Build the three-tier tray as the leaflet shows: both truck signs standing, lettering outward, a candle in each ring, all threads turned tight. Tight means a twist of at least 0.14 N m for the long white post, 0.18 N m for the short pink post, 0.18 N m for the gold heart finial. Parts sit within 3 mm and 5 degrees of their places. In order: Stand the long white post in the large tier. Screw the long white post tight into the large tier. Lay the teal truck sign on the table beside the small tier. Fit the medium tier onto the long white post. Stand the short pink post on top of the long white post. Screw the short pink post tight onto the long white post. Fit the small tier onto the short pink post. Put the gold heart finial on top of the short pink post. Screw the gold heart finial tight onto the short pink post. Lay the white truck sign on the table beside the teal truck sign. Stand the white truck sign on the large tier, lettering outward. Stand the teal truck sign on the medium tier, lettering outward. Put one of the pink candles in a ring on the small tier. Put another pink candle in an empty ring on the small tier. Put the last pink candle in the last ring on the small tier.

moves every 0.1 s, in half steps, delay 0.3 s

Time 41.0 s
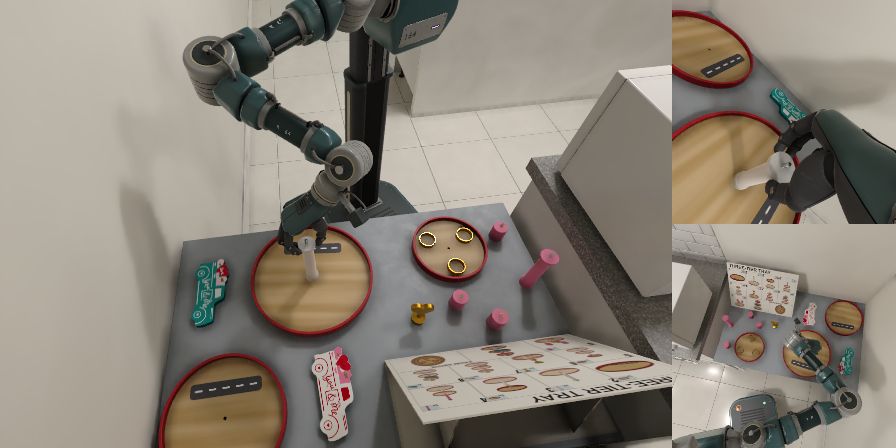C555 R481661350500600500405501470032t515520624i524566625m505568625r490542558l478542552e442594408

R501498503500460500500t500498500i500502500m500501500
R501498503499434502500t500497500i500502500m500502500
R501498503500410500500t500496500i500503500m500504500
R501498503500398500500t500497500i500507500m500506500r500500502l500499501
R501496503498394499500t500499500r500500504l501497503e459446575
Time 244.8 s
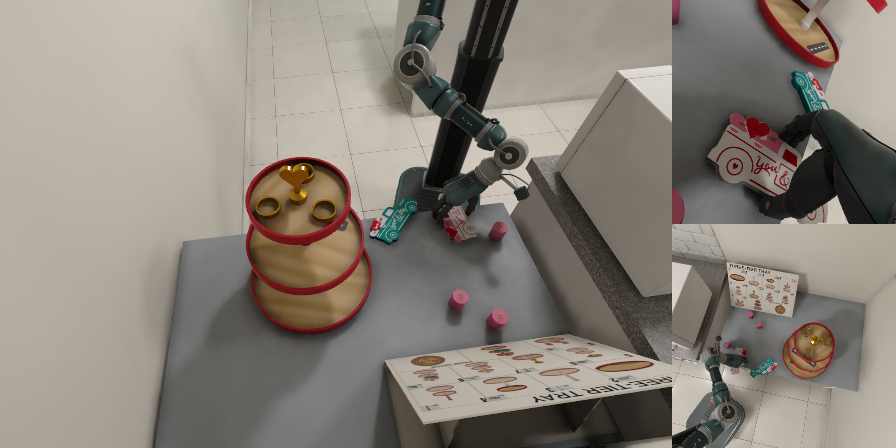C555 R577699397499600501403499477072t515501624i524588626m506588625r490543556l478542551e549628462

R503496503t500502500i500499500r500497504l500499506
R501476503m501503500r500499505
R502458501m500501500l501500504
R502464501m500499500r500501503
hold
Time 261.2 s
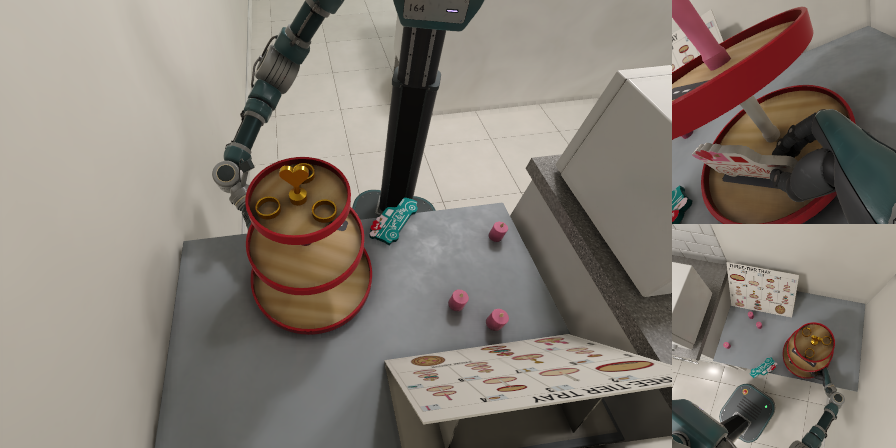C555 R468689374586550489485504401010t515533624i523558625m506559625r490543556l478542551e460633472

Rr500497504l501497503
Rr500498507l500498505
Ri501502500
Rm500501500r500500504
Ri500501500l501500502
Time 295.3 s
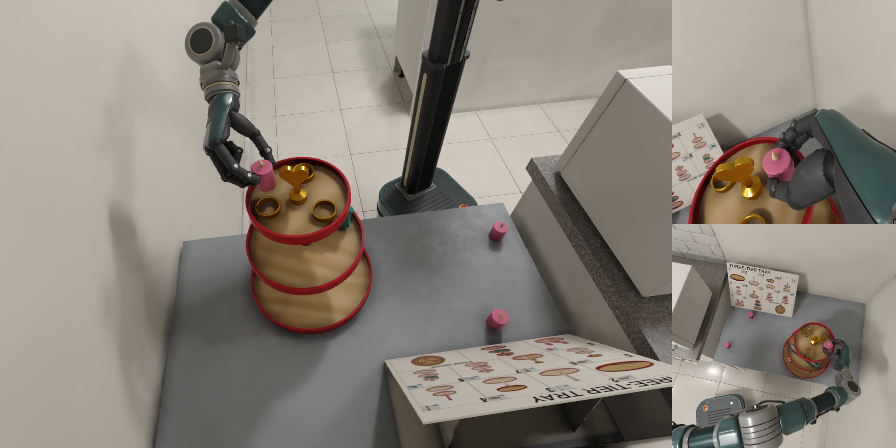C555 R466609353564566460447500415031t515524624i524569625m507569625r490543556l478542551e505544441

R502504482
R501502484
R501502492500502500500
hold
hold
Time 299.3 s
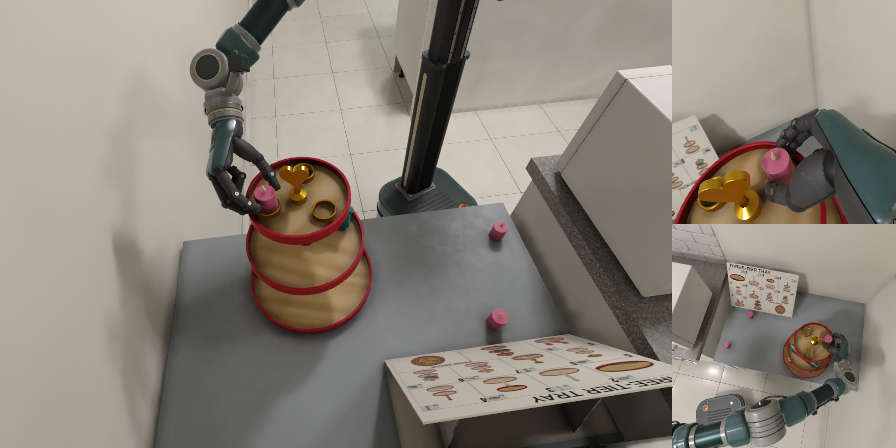C555 R467615347564565459446500416044t515517625i524576625m507576625r490542557l478541552e504551439

R483476519r500499503l501499504
R472464524r500500502l500500502
R472464526
R483476517r500501501
R499490510r500501501
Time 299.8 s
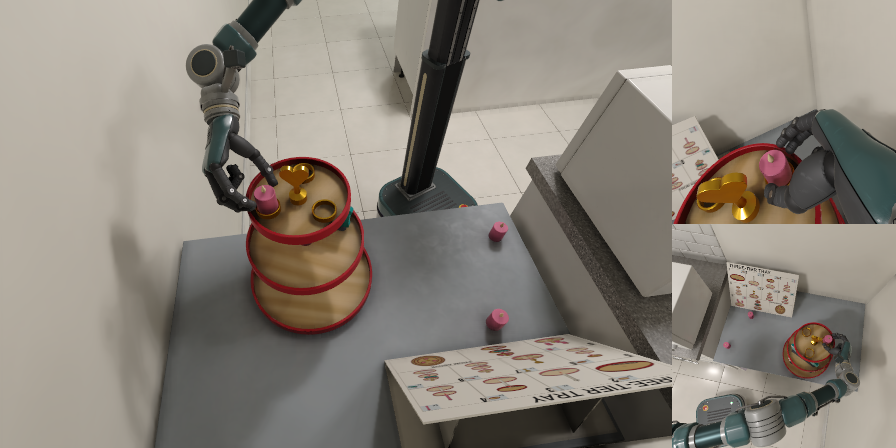C555 R464612349564565459446500416046t515516625i524577625m507577625r490539564l479539559e504551439

Rr500501501
hold
R506496506t500498500i500502500m500502500
R509480516500498500500
R517462529
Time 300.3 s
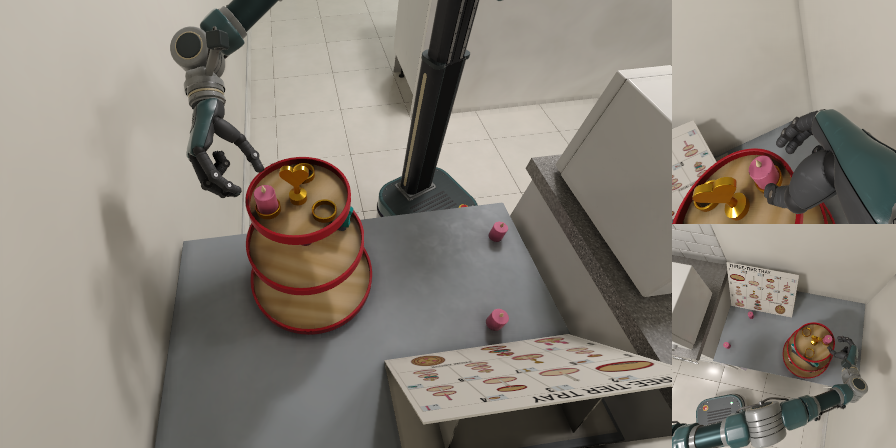C555 R460608351564565459446500416046t515516625i524577625m507577625r490540566l478539559e504551440

R531444545501496498500
R546440556503494499500
R568452562503490499500
R587470562503488499500
R599496556501486496500
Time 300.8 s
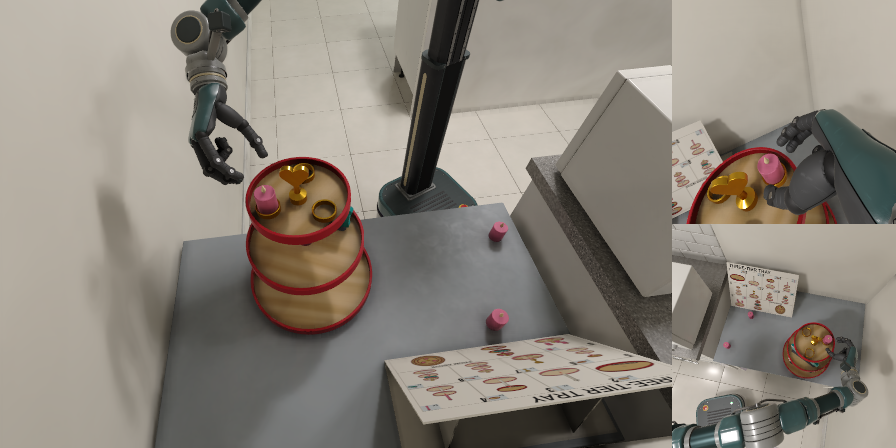C555 R464600358565565461448501415049t515515625i524579625m507579625r490540566l478539559e507535443

R604516549501486496500
R607534539503486497500
R605542532503486499500
R605550528501486498500
R602556525501488498500
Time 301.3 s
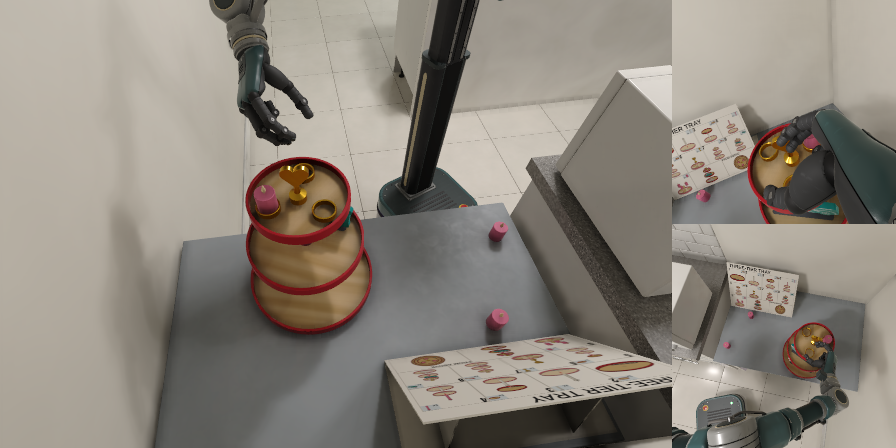C555 R487597372570564468457503410050t515515625i524579625m507579625r490540566l478539559e515517450

R598558521501488498500
R597562519501490498500
R598566517501490498500
R596568516500490500500
R595568514498490499500
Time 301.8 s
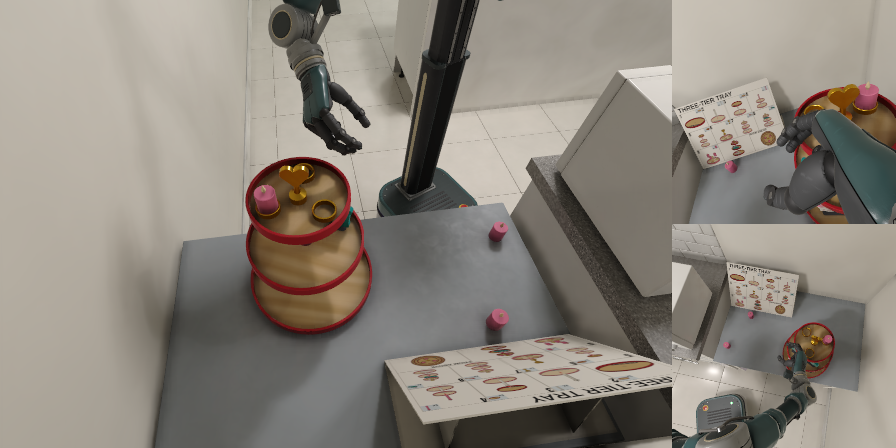C555 R514611378574564477467504406050t515515625i524579625m507579625r490540566l478539559e513517453

R593570511498490499500
R592572511500490500500
R590574510500490500500
R590574508498492499500
R590576508497492501500
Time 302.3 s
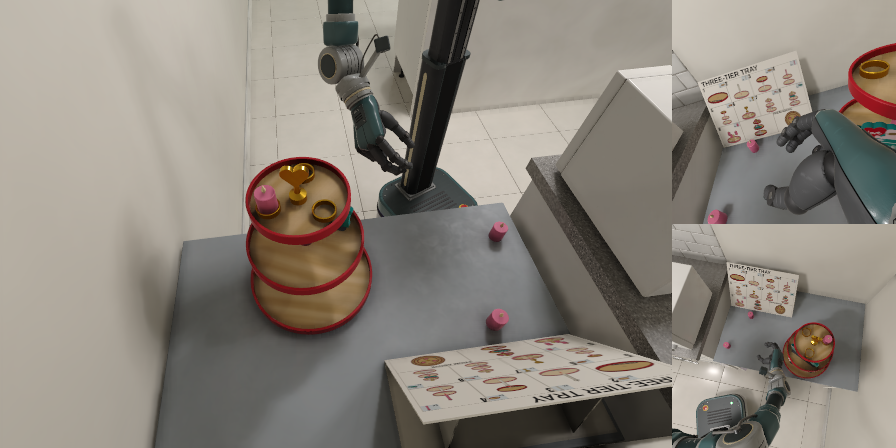C555 R538630382576563483475504403050t515515625i524579625m507579625r490540566l478539559e505530450

R588576507499492502500
R587578505499492502500
R585580504497492501500
R586580502497492503500
R583580504497492503500
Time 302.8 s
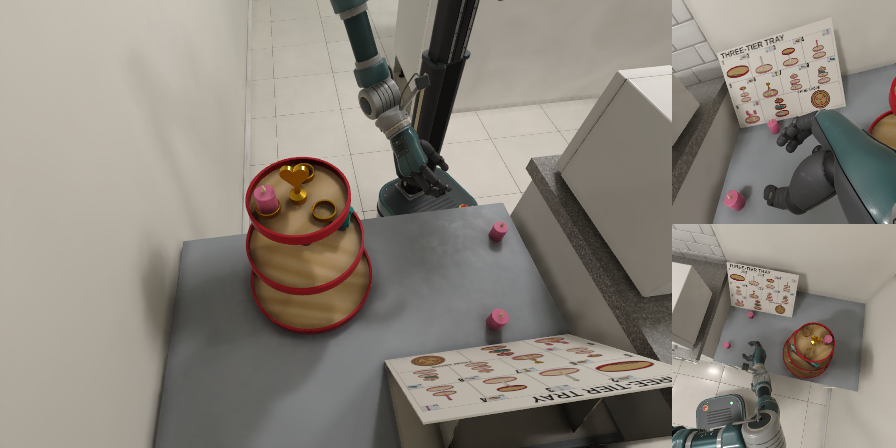C555 R561650383577563489482504402050t515515625i524579625m507579625r490540566l478539559e501554444

R582580501497492501500
R577578499497492501500
R567572496497492503500
R551560494497492503500
R534546493497492501500
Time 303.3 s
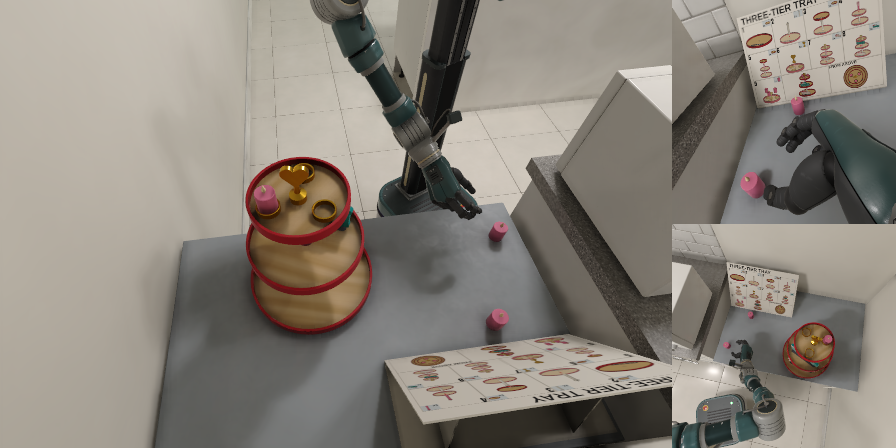C555 R582672384577563493490502401050t515515625i524579625m507579625r490540566l478539559e504583439

R517524495
R504508499
R499498502499500502500
hold
hold
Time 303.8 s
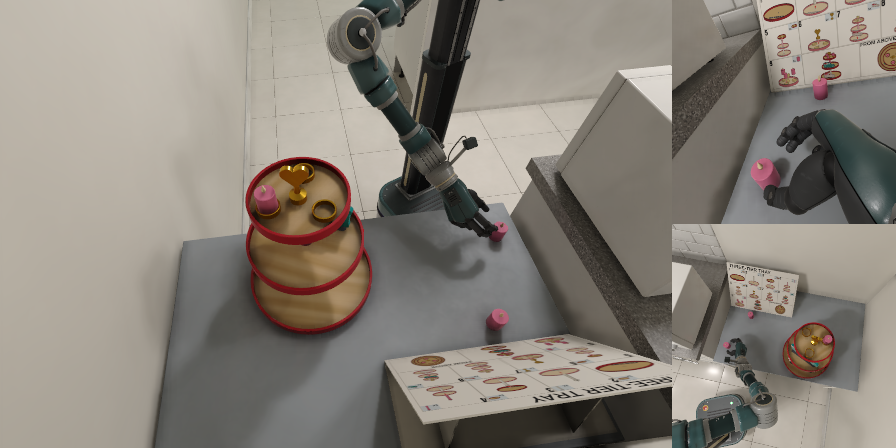C555 R592684382577564497496500400050t515515625i524579625m507579625r490540566l478539559e509595438

hold
hold
R499498502
R498498499
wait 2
R504500501
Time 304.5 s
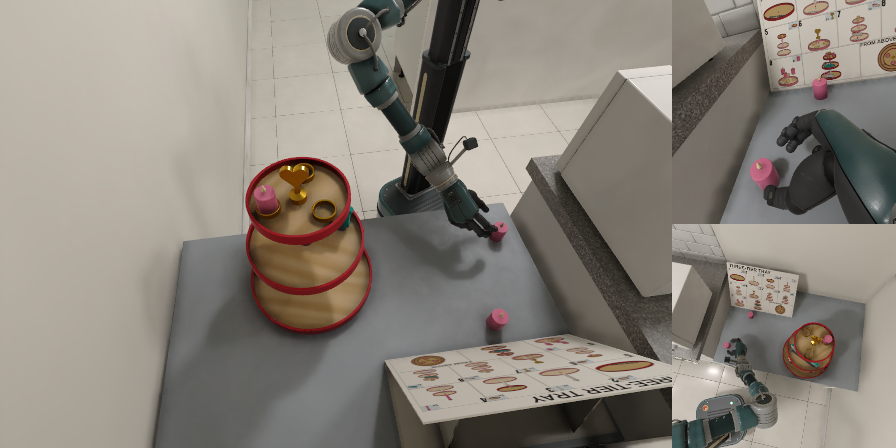C555 R592684382576564497496500400050t515515625i524579625m507579625r490540566l478539559e509595438

R513514500
R526528498
R537536498
R539534499
R534526501
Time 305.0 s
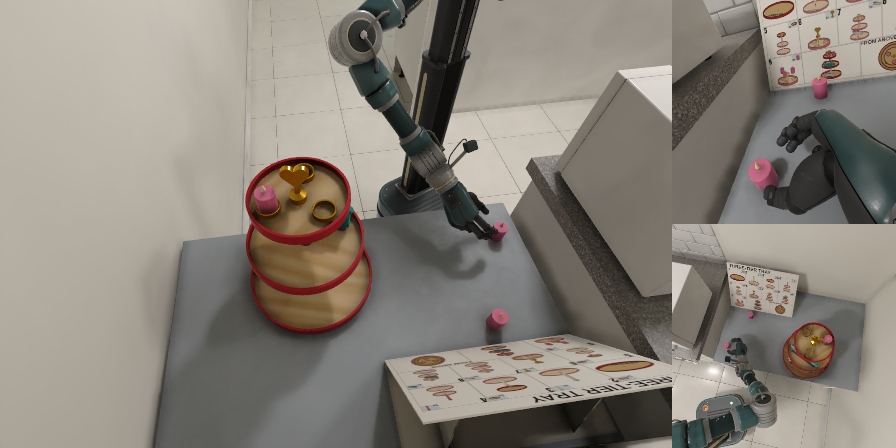C555 R595688381577564497496500400050t515515625i524579625m507579625r490540566l478539559e511598437

R527518501
R515508501
R506502502
hold
hold
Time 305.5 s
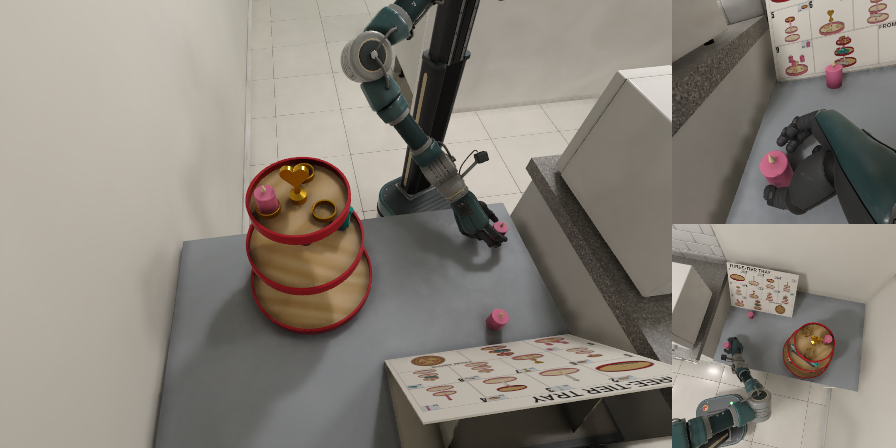C555 R601693380577564497496500400050t515515625i524579625m507579625r490540566l478539559e516606437

Rt500506500i500495500m500495500
hold
Ri500495500m500495500
Rt500505500i500495500m500495500
Rt500504500i500495500m500495500
Rt500505500i500495500m500495500
Rt500502500i500494500m500495500
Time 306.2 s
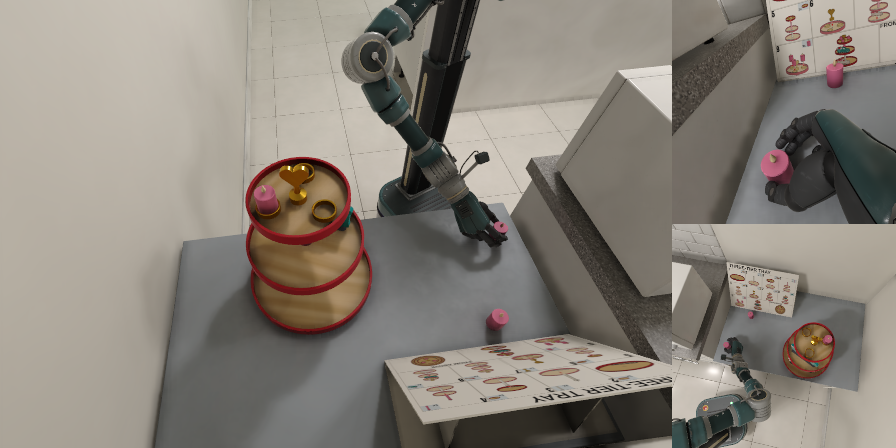C555 R601693380576564497496500400039t515520625i524574625m507574625r490540566l478539559e516606437

Ri500499500m500499500
Rt501506498i499498499m500498499
Rt501512497i499496498m499497498r500500497l501500498
Rt501513497i499494498m499495498
Rr500500497l501500497
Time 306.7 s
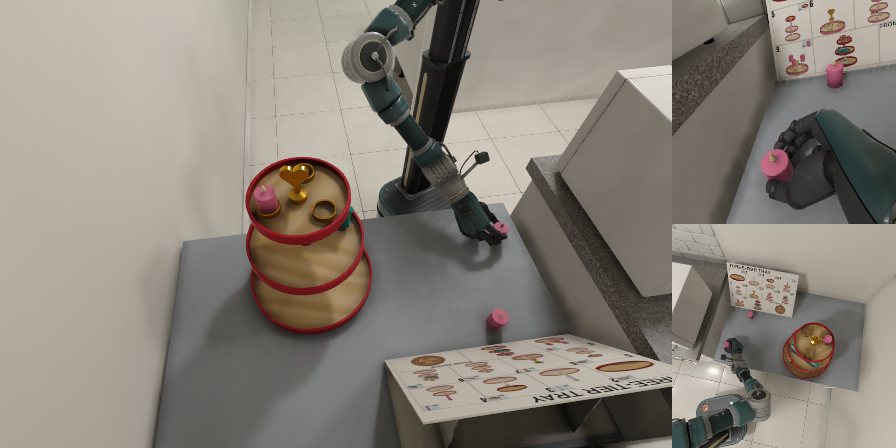C555 R601693380576564497496500400032t515522625i524570626m507569626r490540566l478539559e516606437

R501492503r500500497
R501480503l500500498
R501468503r500500497l500500498
R501460503
R501466503r500501497l500501498
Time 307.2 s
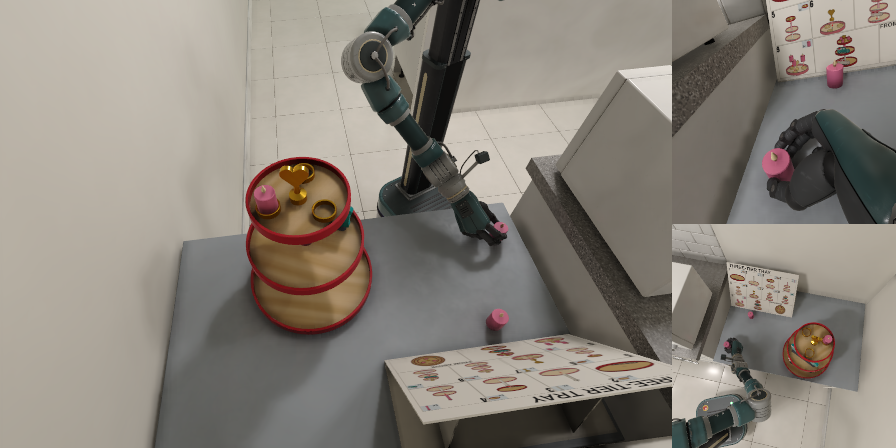C555 R601692380576564497496500400031t515524624i524570625m506569625r490540561l479539556e516605436

R501480503
Rr500501498l500501498
hold
Rr499501498l500501498
R496490499
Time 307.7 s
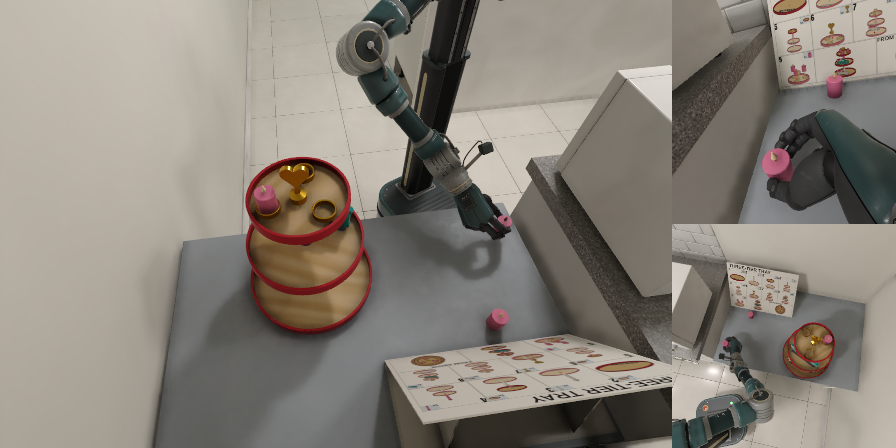C555 R601686380576564497496500400031t515524624i524570625m506569625r490541557l478541552e514600436

R482474492
R464456483500502500500r500502499
R447440482500504500500
R436428482500504500500
R429420486500504500500
R424418488500506500500
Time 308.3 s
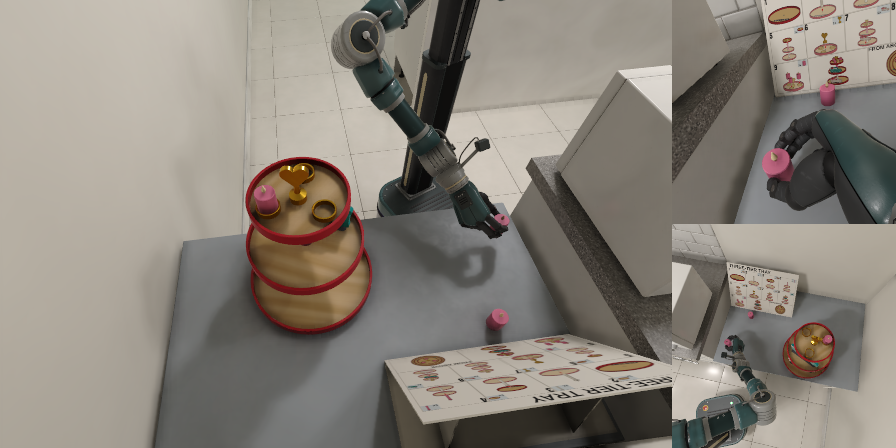C555 R594678377576564496494500400031t515524624i524570625m506569625r490543556l478542551e509592436

R420420493500508500500
R420420498499508502500
R419420502499506502500
R418424505502506501500
R415426507502508501500
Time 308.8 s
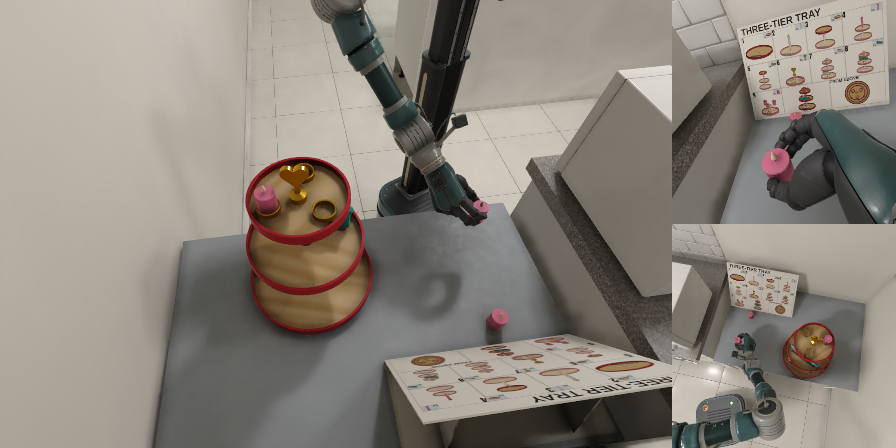C555 R573658373576565491489500401031t515524624i524570625m506569625r490543555l478542551e501567441

R415426508500508500500
R414426510500508500500
R413430512500508500500
R411430512500508500500
R411432513500508500500
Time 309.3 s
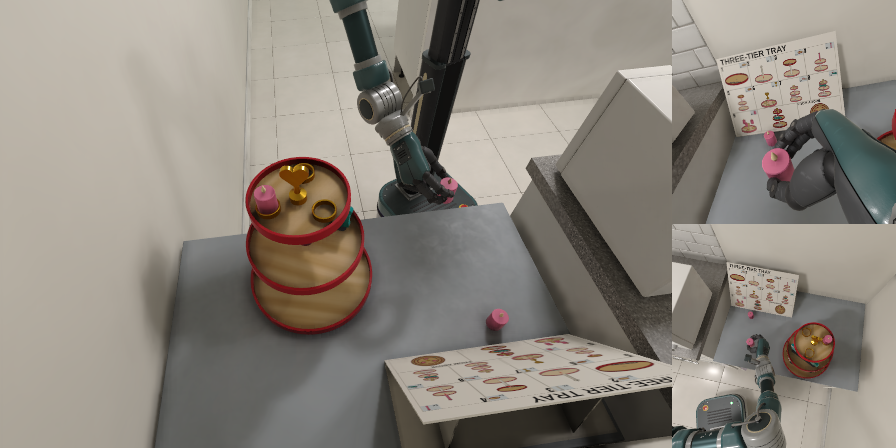C555 R550638374574566487482500402031t515524624i524570625m506569625r490543555l478542551e502541447

R409434513500508500500
R407436512500508500500
R405438511501508498500t500511498
R404442509503508499500
R403446506500508500500
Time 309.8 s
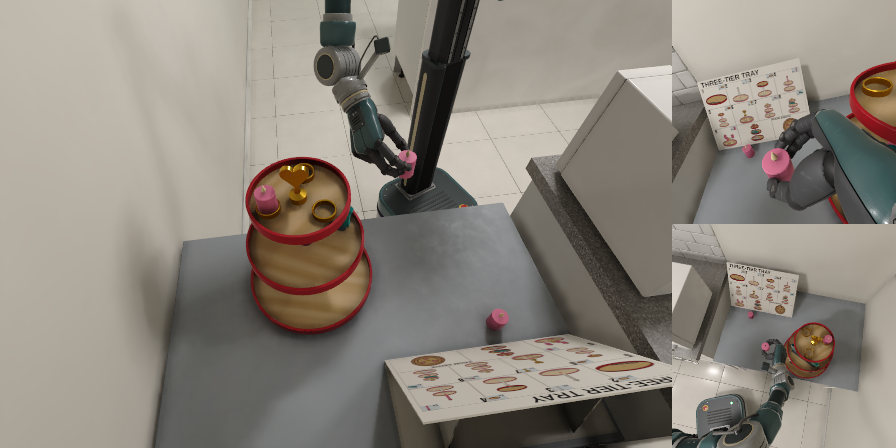C555 R524619377573566481474500403031t515524624i524570625m506569625r490543555l478542551e509523452

R399450503500510500500
R395458497500510500500
R398470488500508500500
R405488475500508500500
R421506466500506500500
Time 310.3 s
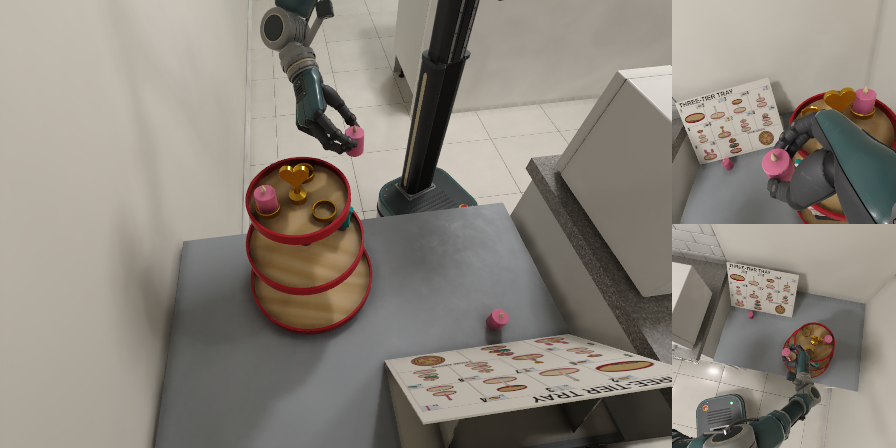C555 R500607377571566476467501405031t514524624i524569625m506569625r490543555l478542551e512518453

R445518462500506500500
R469522466
R485520476
R494512485498502499500
hold
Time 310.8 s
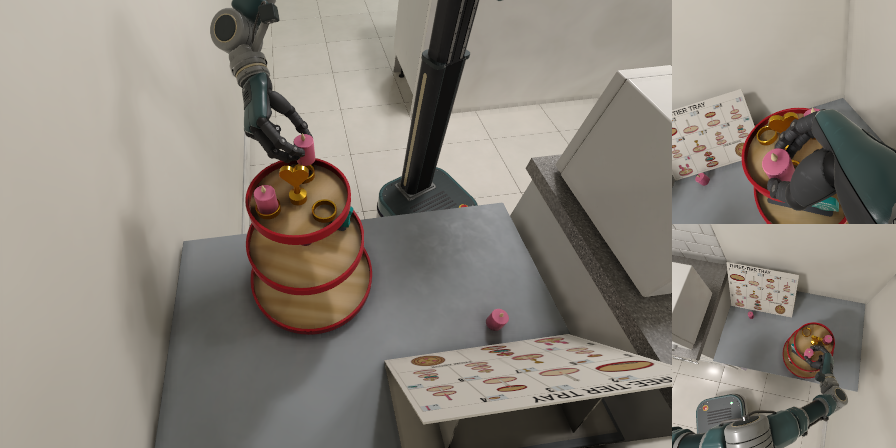C555 R481609369570566473463502407031t514524624i524569625m506569625r490543555l478542551e507530447

R500500500
R501498503
hold
hold
R505498504
R508500507501500503500
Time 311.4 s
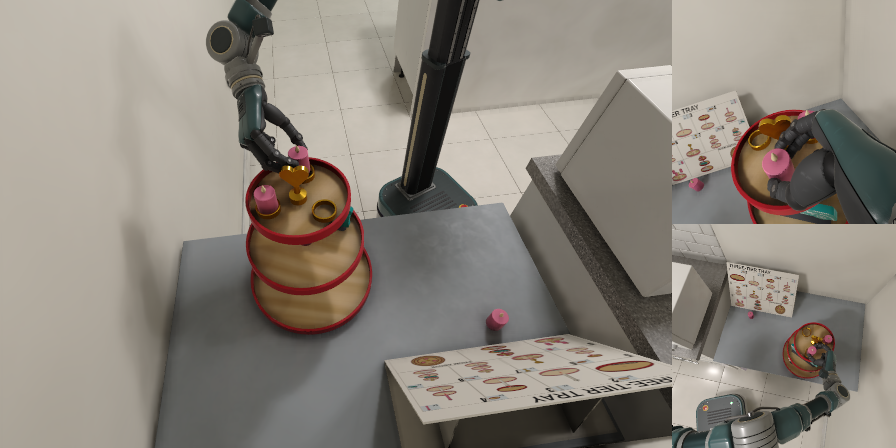C555 R480610366571565472462501407031t514524624i524569625m506569625r490543555l478542551e506534446

hold
hold
hold
hold
hold
hold
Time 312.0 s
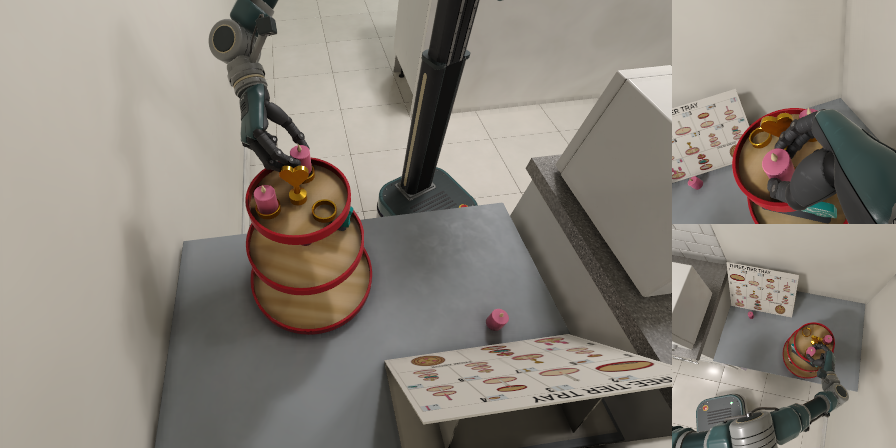C555 R481611367570566473462501407031t514524624i524569625m506569625r490543555l478542551e507533446

R505498504
hold
hold
R502500501t502511498m500494498
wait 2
R503504503
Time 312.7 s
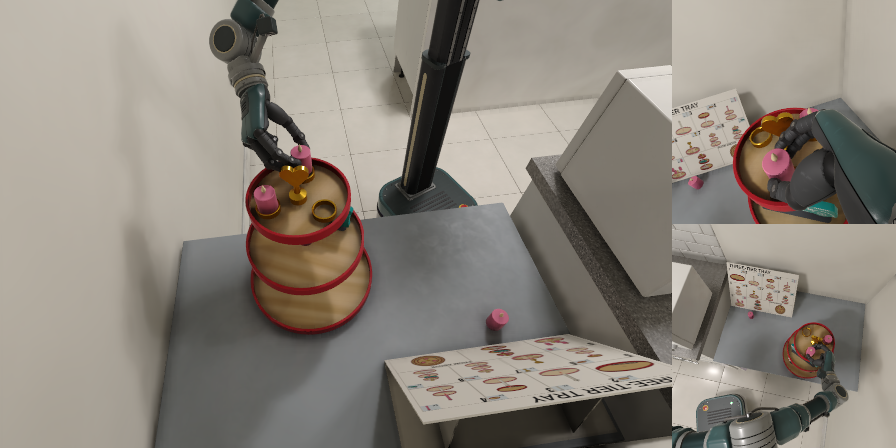C555 R481611367570566473462501407031t514524624i524569625m506569625r490543555l478542551e507532446

R503508503
R501512503
R501510503
R501510503
R503510503
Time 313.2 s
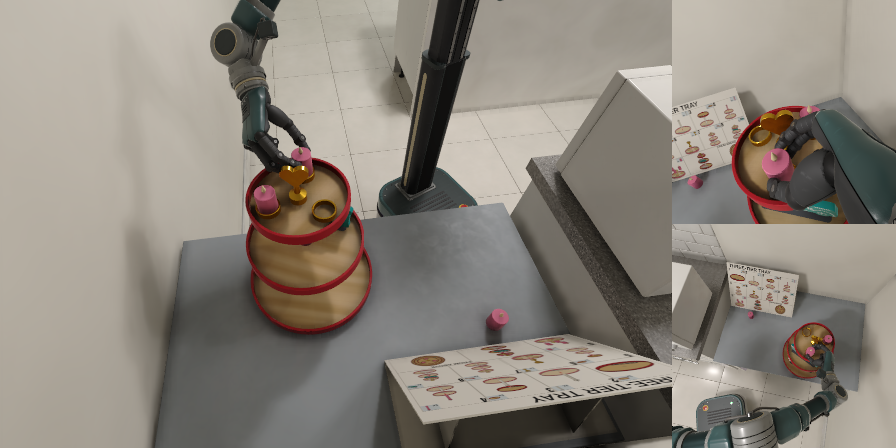C555 R481613367570566473462501407031t514524624i524569625m506569625r490543555l478542551e506534446

hold
hold
hold
Rt500506499i499497500m500497499
Rt501500500i500499500m500499500
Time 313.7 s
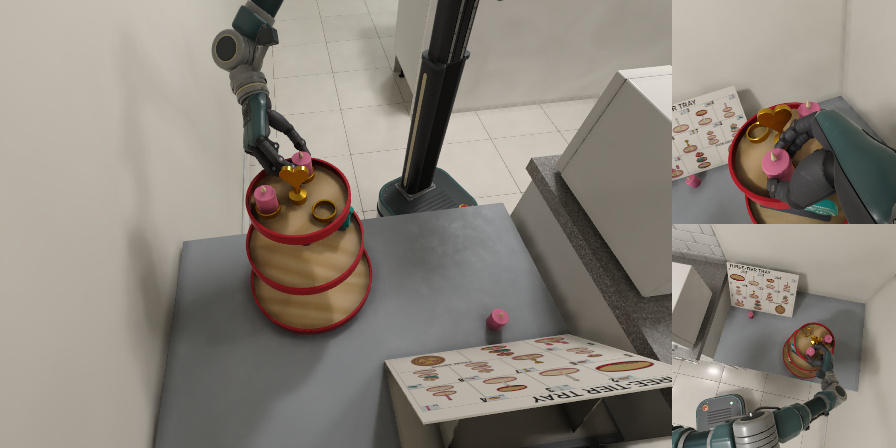C555 R481615367570566472462501407031t514523624i524569625m506569625r490543555l478542551e506535445

Rt500499500i500501500m500501500
Rt500499500i500502500m500502500
Rt500498500i500503500m500503500
Rt500498500i500503500m500503500
Rt500495500i500505500m500506500r500498504l500499503
hold
Ri500503500m500504500r500498507l501498506
Rr500500504
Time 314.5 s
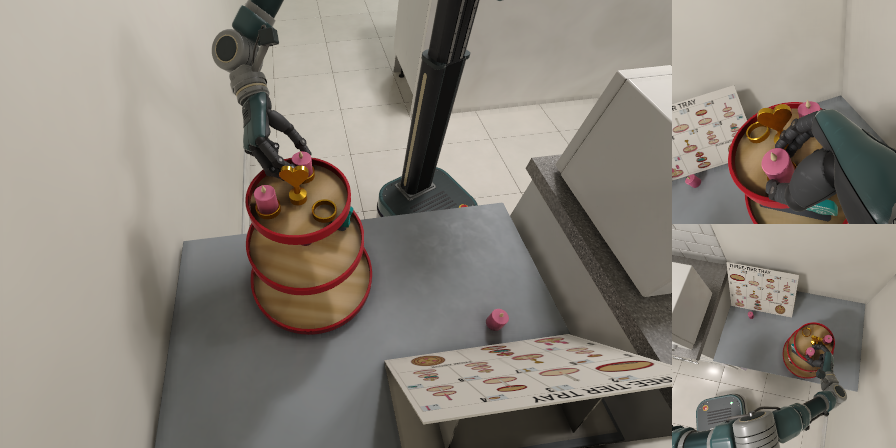C555 R481615367570566473462501407038t515520624i524573625m506572625r490543556l478542551e506535445

R496492505i500501500r500500503l500500503
R484482509r500500502l500500502
R472470514r500500502l500500502
R465464515r500500502
R472470514
